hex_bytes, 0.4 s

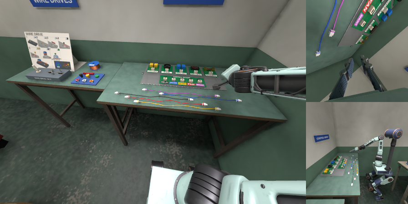R 419 308 496, 42 42 80, -68 -44 59, 28. Base. Camera 1288, 0 73 69, 100 0 0

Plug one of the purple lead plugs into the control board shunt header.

8717F793996863375FCB8800800800
